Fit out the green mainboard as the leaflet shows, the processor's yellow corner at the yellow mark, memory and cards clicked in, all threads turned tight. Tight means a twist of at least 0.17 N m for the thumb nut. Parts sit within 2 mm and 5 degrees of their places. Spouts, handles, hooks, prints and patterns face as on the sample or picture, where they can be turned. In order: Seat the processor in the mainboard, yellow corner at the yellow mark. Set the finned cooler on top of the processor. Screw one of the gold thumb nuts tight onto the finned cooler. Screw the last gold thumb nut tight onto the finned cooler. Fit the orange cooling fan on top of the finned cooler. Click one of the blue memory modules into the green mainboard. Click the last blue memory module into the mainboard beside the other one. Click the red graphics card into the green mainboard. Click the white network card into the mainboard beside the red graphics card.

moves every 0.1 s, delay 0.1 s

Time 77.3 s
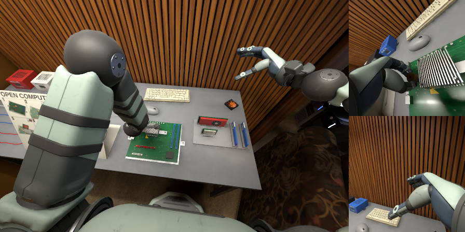C555 R549565343421550534519466592080t513490603i518589604m503590605r489590602e620550243 L455649334499600502536503407020t512478604i520445605m505446605r492466556e465534299 E507554

L500500499500508500500i499500500m500504500
L501500499500513500500t501493499i499502500m500502499
L502500499500517499500t502481495i499508498m500507497r500500498
L502500499500519499500t503472490i498514496m500512494
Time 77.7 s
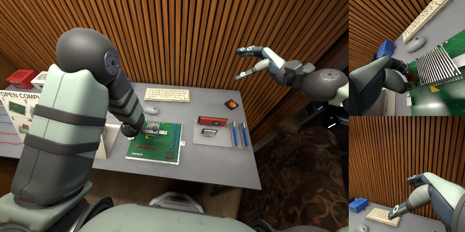C555 R549565343421550534519466592080t513490603i518589604m503590605r489590602e620550243 L455649335499600502522503402019t513477604i520444605m505448605r492466556e459533300 E507554

L503500500500519499500t502471488i498515495m500514493r500500497
L505500500500519499500t501473488
L506500499500520499500t499473488r500500498
L505499498500520499500r500500498
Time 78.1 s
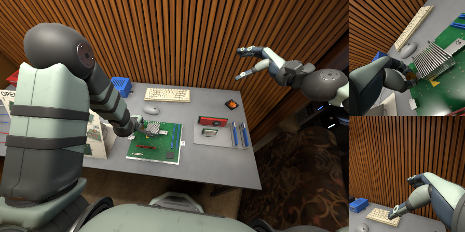C555 R549565343421550534519466592080t513490603i518589604m503590605r489590602e621550243 L456649335500600502494502400016t516475604i519446605m506448605r492466553e447532301 E507554

L505499498500519499500t498473488i499513495r500500498
L506499497500519499500
L507499496500519499500t496473488r500500498
L506499496500513499500
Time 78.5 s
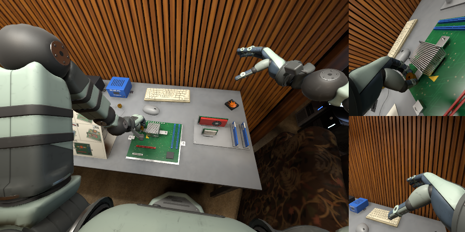C555 R549565343421551534519466592080t513490603i518589604m503590605r489590602e621550243 L456649334500600503467503406015t517475604i520448604m505447605r492466550e436534301 E507554

Lt495474488i498508497m499514493r500499498
Lt496476489i499504499m498520490r500499498
hold
L498499500500501500500t496485494i500497502m499519492r500499499
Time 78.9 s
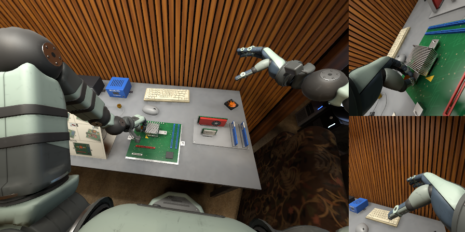C555 R549565343421550535519466592080t513490603i518589604m503590605r489590602e620550243 L457649334501600503459503409005t515469602i519457602m505446605r492465548e434534301 E507554

L498499500500508500500
L498499499500513500500t496482492i500498501m499520490
L497500498500510500500t496480491i499506497
Lt496479491i499507497
